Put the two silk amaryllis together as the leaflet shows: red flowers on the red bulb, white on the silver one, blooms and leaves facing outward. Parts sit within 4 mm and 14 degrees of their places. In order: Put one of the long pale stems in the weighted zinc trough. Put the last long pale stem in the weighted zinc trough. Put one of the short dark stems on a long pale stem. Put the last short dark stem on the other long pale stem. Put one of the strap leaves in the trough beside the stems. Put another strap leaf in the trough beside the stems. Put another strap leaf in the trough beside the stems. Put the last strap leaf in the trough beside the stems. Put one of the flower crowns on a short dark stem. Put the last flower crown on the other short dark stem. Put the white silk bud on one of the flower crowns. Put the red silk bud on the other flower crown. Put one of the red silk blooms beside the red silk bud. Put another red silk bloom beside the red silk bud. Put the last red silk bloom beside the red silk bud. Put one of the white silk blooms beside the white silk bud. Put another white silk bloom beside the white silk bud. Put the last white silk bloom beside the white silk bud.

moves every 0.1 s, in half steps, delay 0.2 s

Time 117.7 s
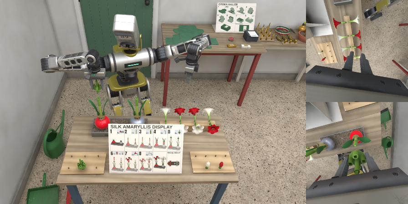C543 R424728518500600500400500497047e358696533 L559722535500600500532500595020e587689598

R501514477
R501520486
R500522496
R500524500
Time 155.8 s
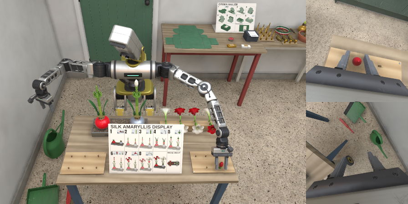C543 R328794539500600500409500542064e350748607 L608807438502580439400500497021e587737535

hold
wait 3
L500486500
L500472500
Re501500502 L496460500e506470506
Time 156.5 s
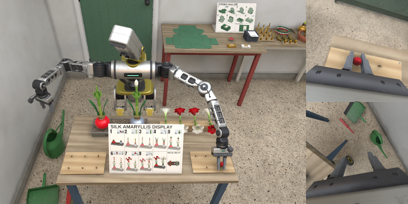C543 R328794539500600500409500542064e350748607 L608807437502580439400500497020e587736535

L487454501500502500500e507466508
L463444503500510500500e509456516
L437438506501518502500
L416430506501526502500
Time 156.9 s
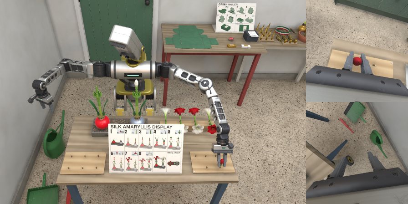C543 R328794539500600500409500542064e351749607 L603795438499579439400500502020e589729537

L403428506500532500500e511470524
L393426505500534500500e507478517
L391428506500536500500e499476507
L389430507500538500500e492470498
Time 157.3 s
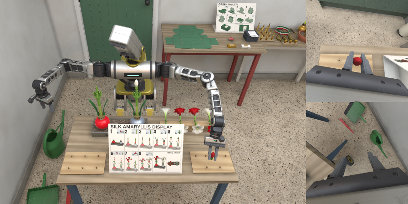C543 R328794539500600500409500542064e350748607 L585781439487579441402500521020e591722542

L388430508501538502500e488474491
L386434509501538502500e485478485
L386438509500540500500e479478479
L385438511500542500500e475478475
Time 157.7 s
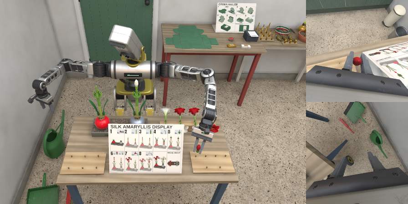C543 R328794539500600500409500542064e351748607 L561767440472580447412500547020e589716541

L384440514500542500500e471478473
L384446519501542502500e468478472
L382450522501542502500
L382452527500540500500
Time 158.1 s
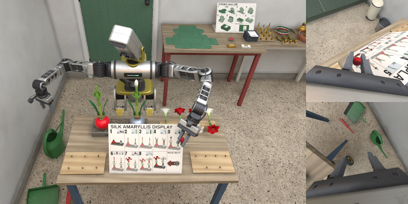C543 R328794539500600500409500542064e351748607 L533753444455580460433500574020e583711535

L381458529500540500500
L381464537500538500500
L381468541501536502500e455480472
L383472545501534502500e454478475
